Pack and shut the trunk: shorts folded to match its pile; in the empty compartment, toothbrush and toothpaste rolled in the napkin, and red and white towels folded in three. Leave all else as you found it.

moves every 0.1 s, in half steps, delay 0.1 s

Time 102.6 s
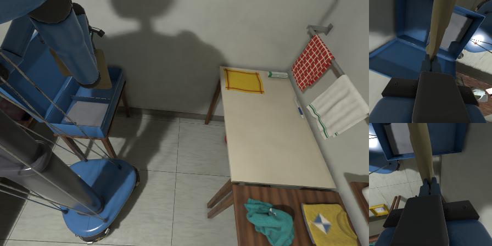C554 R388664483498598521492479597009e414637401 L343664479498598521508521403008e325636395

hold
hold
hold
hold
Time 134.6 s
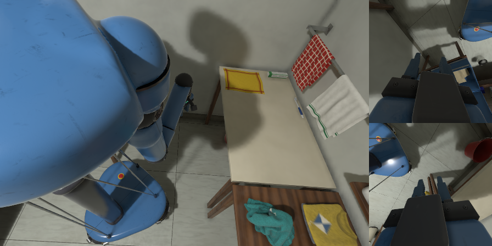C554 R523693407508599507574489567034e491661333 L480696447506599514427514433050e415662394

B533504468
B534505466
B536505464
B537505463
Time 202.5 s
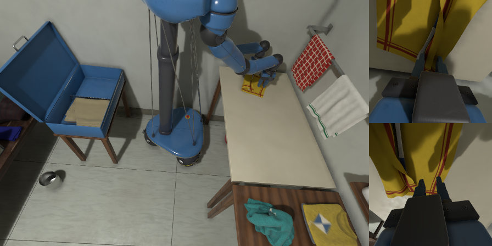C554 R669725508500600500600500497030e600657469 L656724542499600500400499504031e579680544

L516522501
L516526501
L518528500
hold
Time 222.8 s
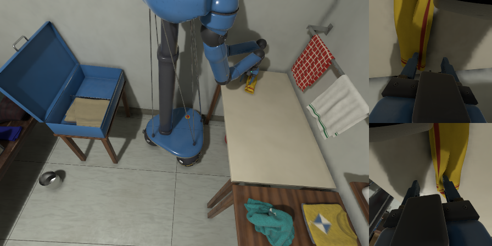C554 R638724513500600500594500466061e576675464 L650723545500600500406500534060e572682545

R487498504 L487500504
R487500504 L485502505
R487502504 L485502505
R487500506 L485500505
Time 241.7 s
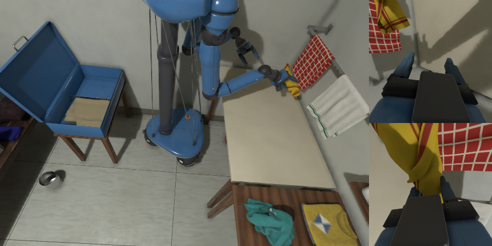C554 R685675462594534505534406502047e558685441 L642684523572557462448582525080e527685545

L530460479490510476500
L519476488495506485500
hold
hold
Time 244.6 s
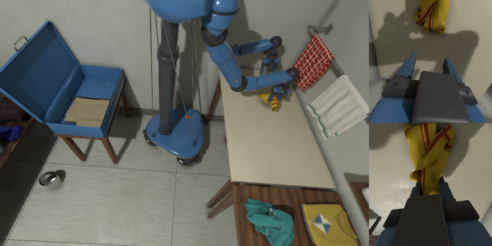C554 R672715461500600501600500496041e594669447 L669702509516596478401517503070e587676537

hold
hold
hold
hold
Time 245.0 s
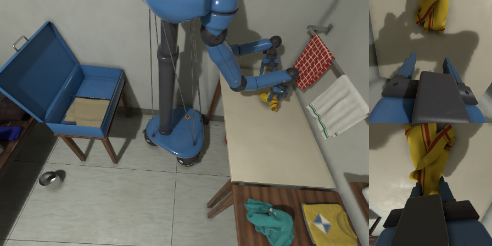C554 R672715461500600500600500496041e594669447 L669702509516596478402517503070e587676537

hold
hold
R496516497
R496532496
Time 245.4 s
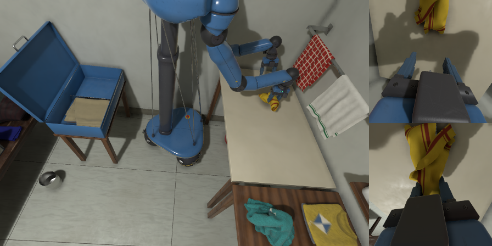C554 R672715461500600501600500496041e594669447 L669702509516596478402517503070e587676537

R495538494
R495536494
R493532495
R494524496
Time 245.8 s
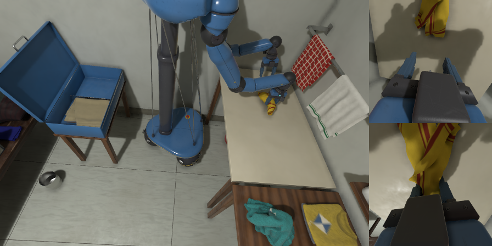C554 R671724460500600501600500496041e592671446 L669702509516596478402517503070e587676537

R494518496
R494518496498498501500
R494520496
R496518497498500501500
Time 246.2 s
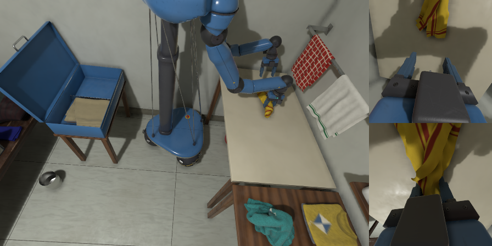C554 R670728459500600500600500497042e591671445 L669702509516596478402517503070e587676537

R495516498
R493518499
hold
R497516499501500506493
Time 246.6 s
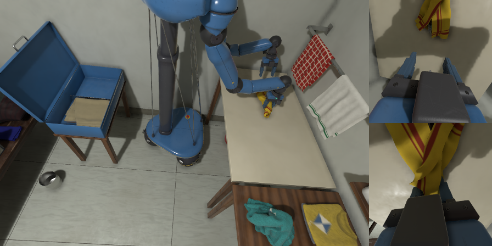C554 R670729459502600500600498497040e590672445 L668702509516596478402518503070e587676537

R497516499500500504500
hold
hold
hold
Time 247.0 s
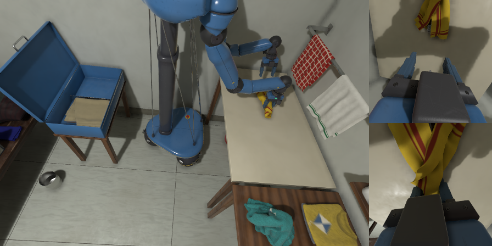C554 R670729459502600500600498496039e590672445 L668702509516596478402517503070e587676537

hold
R497510499
R498504501
R498502501
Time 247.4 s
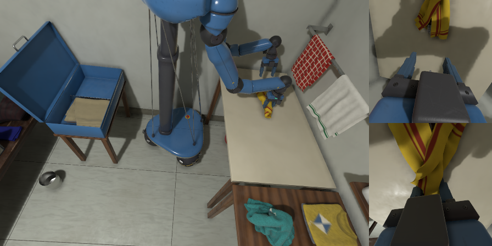C554 R670728459501600500600499497039e590672446 L669702509516596478402517503070e587676537

hold
hold
hold
hold
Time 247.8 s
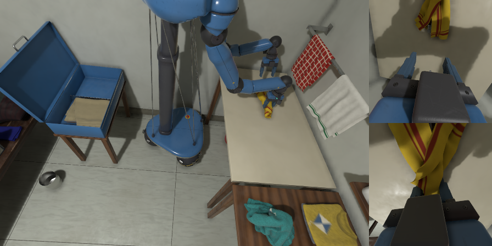C554 R670728459501600500600499497039e590672446 L669702509516596478402517503070e587676537

hold
hold
hold
hold
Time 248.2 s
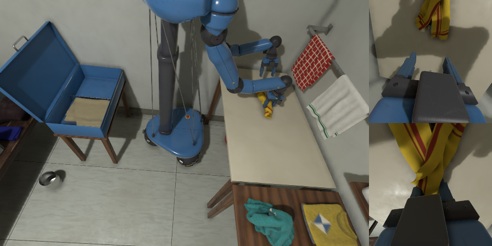C554 R670728459500600500600500497039e590672446 L669702509516596478402517503070e587676537

hold
hold
hold
hold
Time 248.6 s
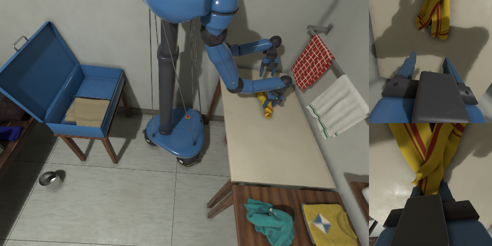C554 R670728459500600500600500497039e590672446 L669702509516596478402517503070e587676537

hold
hold
hold
hold
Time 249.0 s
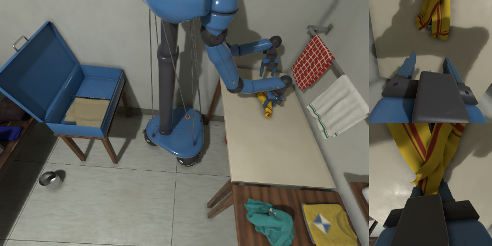C554 R670728459501600500600499496039e590672446 L669702509516596478402517503070e587676537

hold
hold
hold
hold
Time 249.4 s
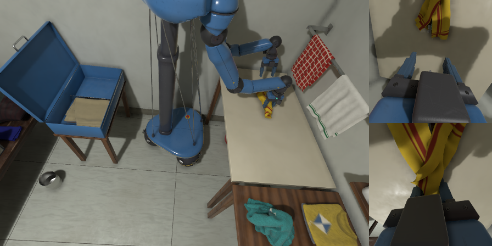C554 R670728459500600500600500497039e590672446 L669702509516596478402517503070e587676537

hold
hold
hold
hold
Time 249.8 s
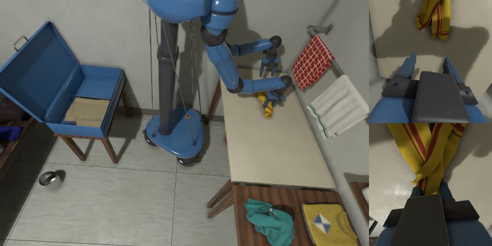C554 R670728459500600500600500497039e591672446 L669702509516596478402517503070e587676537

hold
hold
hold
hold
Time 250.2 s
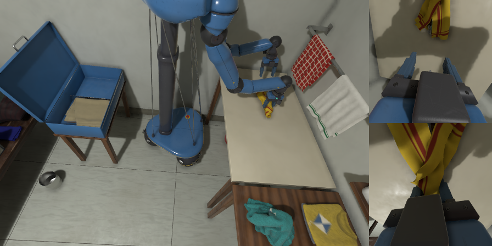C554 R669728459500600500600500497039e590672446 L669702509516596478402517503070e587676537

hold
hold
hold
hold
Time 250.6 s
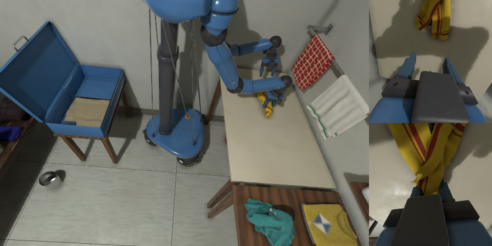C554 R669728459500600500600500497039e591671446 L669702509516596478402517503070e587676537

L511510490505512502474
L520520481511526504500
L524522477511530504500
L524522477511528504500
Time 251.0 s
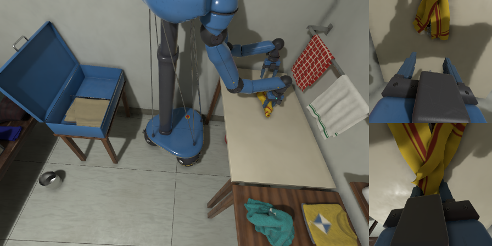C554 R669728459500600500600500497039e590672446 L672706506511598482403514520070e592672534

L522522478513528503500
L522520478513530503500
L525520479510528502500
L525520479510528502500
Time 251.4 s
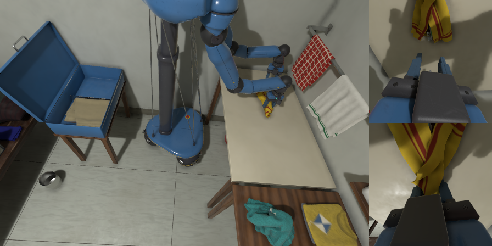C554 R669728459500600500600500497039e590672446 L677711501505599489410509542044e599667529

L522522478511528504500
L523520479511528504500
L525520479511528504500
L523518479512526501500
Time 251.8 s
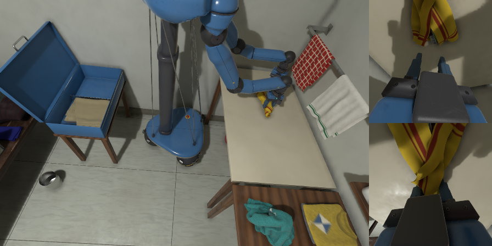C554 R669728459500600500600500497039e590672446 L682715497501600496419503559044e605661525

L514510488507516501500
L504504496
L500500500
L498500501499500498500
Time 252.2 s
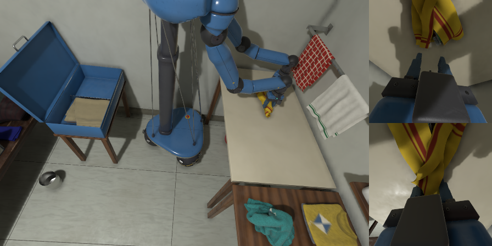C554 R669728459500600500600500497039e590672446 L685717495499600500426499567044e610654522

hold
hold
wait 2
L502500499
L503500501
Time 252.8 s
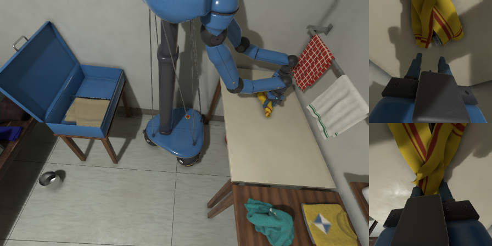C554 R669728459500600500600500497039e590672446 L684717495500600500426500567044e609655522

hold
hold
hold
L503522492500506500480
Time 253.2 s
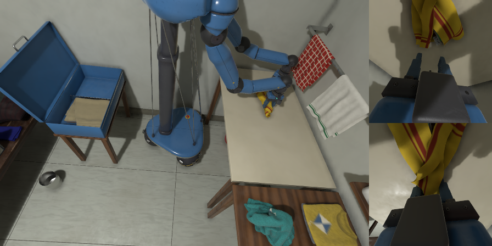C554 R669728459500600500600500497039e590672446 L685717495500600500426500567044e610655522

L504544485497510499500
L504550482496510497500
L505546484498510496500
L504534491
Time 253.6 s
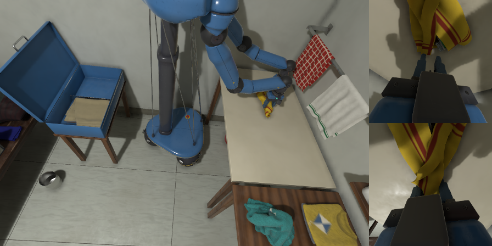C554 R669728459500600500600500497039e590672446 L686727491501600498431502573024e612652520

L501522497499502498500
L500516500
L500514500
L502508499
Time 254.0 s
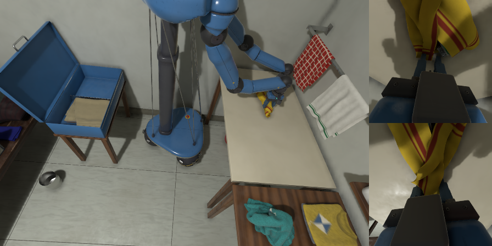C554 R669728459500600500600500497039e590672446 L686731491502600498432503573024e613650519

hold
L500500500
hold
L500500500500500500497
L500502500496500497500
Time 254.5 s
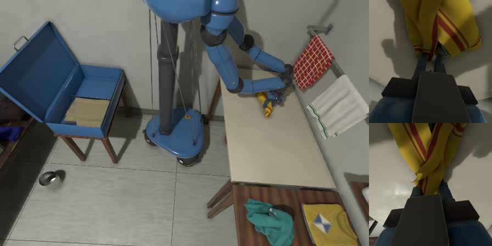C554 R669728459500600500600500497039e590672446 L686732491502600498432503573024e613650519

L500502500493500495500
L501502502493500495500
hold
L502500499499500498497
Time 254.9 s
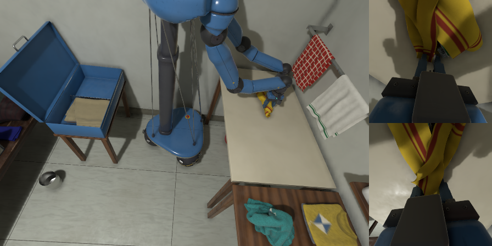C554 R669728459500600500600500497039e590672446 L686732491505600494432508573021e610654521

L500500500499500498500
L500502500499500498497
L500500500497500499500
L500500500497500499497
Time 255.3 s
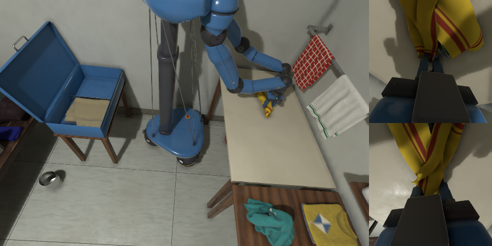C554 R669728459500600500600500497039e590672446 L686732491507599492432510573015e609656522

L500502500499500498500
L502500499499500498497
L502500499499500498500
L500502500499500498497
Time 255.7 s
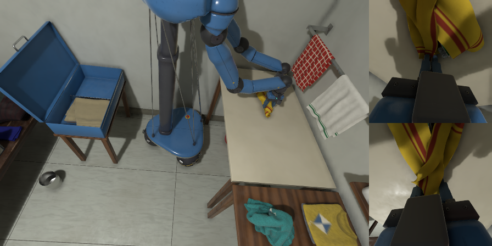C554 R669728459500600500600500497039e590672446 L686732491508599491432512573008e608657522

hold
L498502501500500500497
L500502500
hold
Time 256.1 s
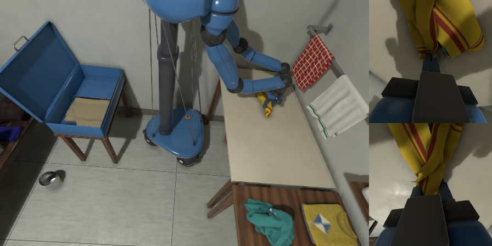C554 R669728459500600500600500497039e590672446 L686732491509599491432512573002e607657523

L500502500501500502506
hold
L500502500500500500500
hold
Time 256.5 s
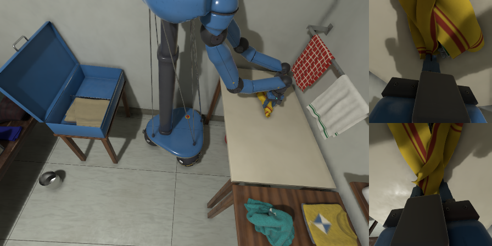C554 R669728459500600500600500497039e590672446 L686732491508599491432512573002e608657522

hold
L499492503504494504490
L496482506510486511500
L498476505511484513500
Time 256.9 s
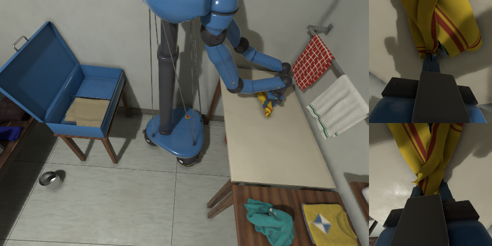C554 R669728459500600500600500497039e590672446 L685730492505600495428507569002e609655521

L497474504510484511500
L492474506507478505500
L488474508503472501500
L486474507500468500500
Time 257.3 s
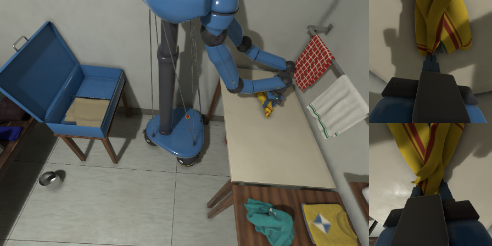C554 R669728459500600500600500497039e590672446 L684725493501600500417500556002e610655521

L487474506499468503500
L487476506499470503500
L488476508500468500500
L487476509500468500500
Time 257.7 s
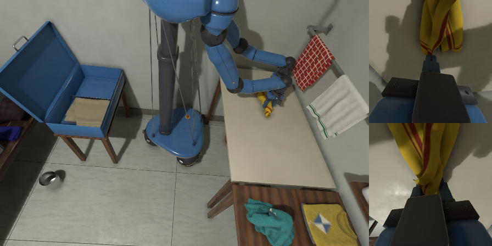C554 R670728459500600500600500497039e590672446 L681719495500600500406500534002e606659522

L487476506500472500500
L493486504500482500500
hold
hold
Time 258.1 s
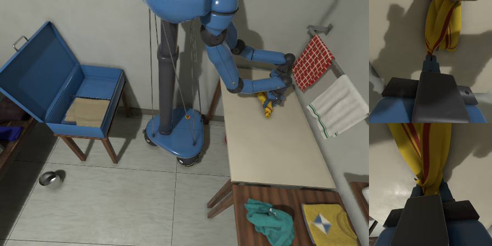C554 R669728459500600500600500497039e590672446 L679716495500600500402500521002e604661523

hold
L485498501500496500500
L468496503500490500500
L462496504501488502500
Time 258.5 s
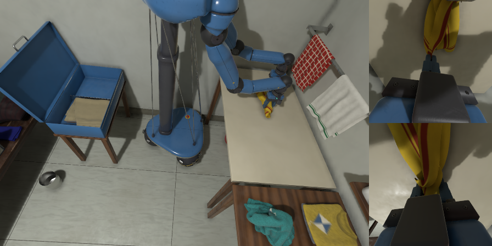C554 R669728459500600500600500497039e590672446 L676715496501600500401501517002e601664524

L464496504501490502500
L471502501501490497500
L477508498499492494500
L479512499499494494500
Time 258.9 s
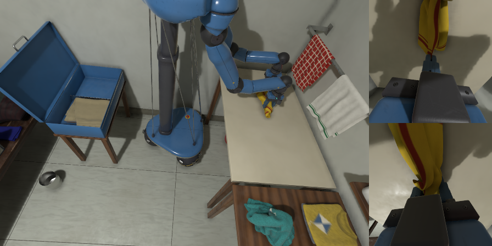C554 R669728459500600500600500497039e590672446 L670715496502600500401502510002e596668525

L480512501499492494500
L480510501499492494500
L482510500500492491500
L484512499500496491500
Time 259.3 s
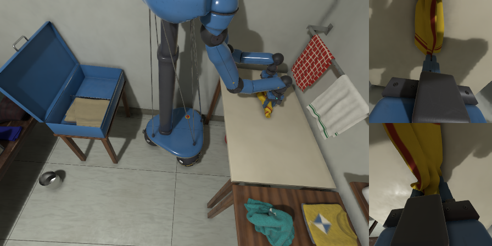C554 R669728459500600500600500497039e590672446 L665718496509600500400509504002e587674527

L486512498500500491500
L488512499500500491500
L490514498499500489500
L488514499499500489500
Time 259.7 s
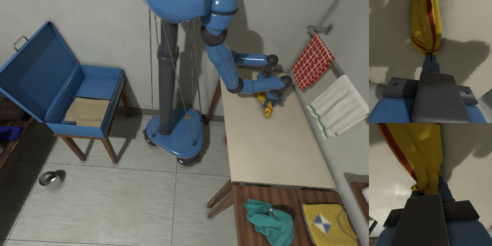C554 R669728459500600500600500497039e590672446 L662720496515599499401515504002e583676528

L488512499500500491500
L493508499499500494500
L498502501501500497500
hold
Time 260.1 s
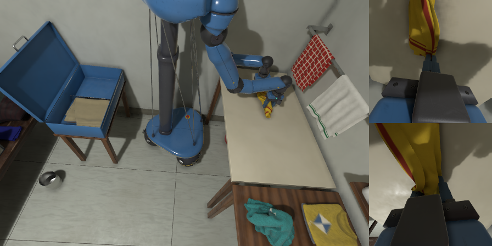C554 R669728459500600500600500497039e590672446 L660722496521598499402521503002e577679530

L500500500
hold
hold
L495500503498500496500
L488498504499500494500
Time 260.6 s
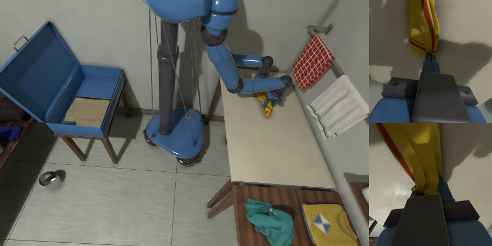C554 R669728459500600500600500497039e590672446 L660722496522598499403522503002e576679530

L487498504500500491500
L488498504500500491500
L487500504500500491500
L488498504501500493500
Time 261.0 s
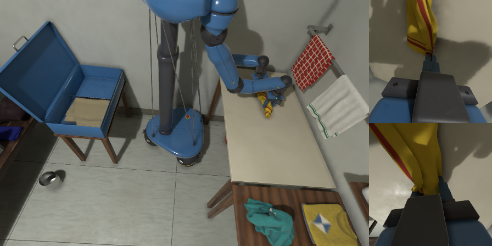C554 R669728459500600500600500497039e590672446 L657722497529596498404529503002e570682532

L492500502
L496500500500500500500
hold
hold
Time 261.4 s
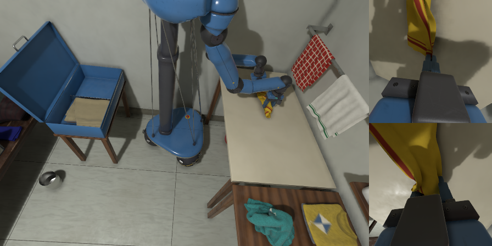C554 R669728459500600500600500498039e590672446 L656722497531595498405531503002e569682533

hold
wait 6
L513494503502500504500
R501502497 L528486502501500506500
L534482501502500508500
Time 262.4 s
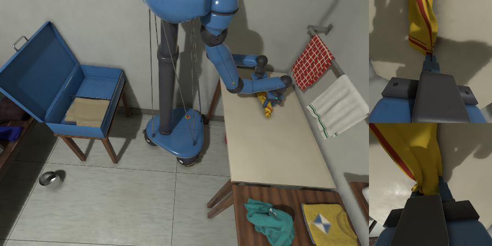C554 R669728459500600500600500497039e590672446 L659720497529596499404529503002e572681532

R502500499 L535482503501500506500
L539482503
L543480501
L545478500500500500500
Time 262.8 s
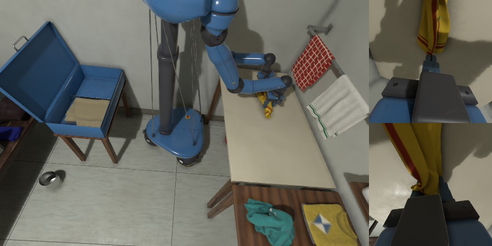C554 R669728459500600500600500497039e591672446 L668716497526597499403526503002e581677529

L547480499
L551494499501500497500
L558508500499500494500
L561514501498500492500
